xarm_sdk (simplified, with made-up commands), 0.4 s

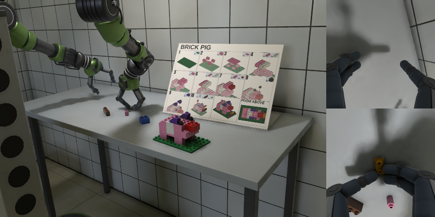R 430 -38 744, 0 0 -100, 31 -95 0, 10, tips 0 -14 129, 12 13 131, -12 13 131. L 516 221 802, 50 0 -87, 75 -50 43, 80, tips 0 49 145, 12 -47 146, -12 -48 147. Base. Camera -439 -920 1138, 74 60 -31, 61 -79 -6
right.set_servo_cartesian([429.7, -38.3, 743.9, 179.9, 0.1, 18.4])
right.set_gripper_position(64)
right.move_thumb(0.0, -13.8, 129.4)
right.move_index(11.5, 12.9, 130.8)
right.move_middle(-11.5, 12.8, 130.6)
left.set_servo_cartesian([516.2, 221.3, 801.6, 153.6, -14.4, 63.3])
left.set_gripper_position(537)
left.move_thumb(0.0, 49.0, 145.4)
left.move_index(11.5, -47.4, 146.3)
left.move_middle(-11.5, -48.0, 146.6)
base.move(0.0, 0.0, 0.0)

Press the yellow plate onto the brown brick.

right.set_servo_cartesian([429.8, -37.9, 743.6, 179.9, 0.1, 18.4])
right.set_gripper_position(33)
right.move_thumb(0.0, -13.4, 129.4)
right.move_index(11.5, 12.1, 130.1)
right.move_middle(-11.5, 4.9, 130.7)
left.set_servo_cartesian([516.1, 221.4, 801.6, 153.6, -14.4, 63.3])
left.set_gripper_position(543)
left.move_thumb(0.0, 49.5, 145.2)
left.move_index(11.5, -47.7, 146.3)
left.move_middle(-11.5, -48.4, 146.6)
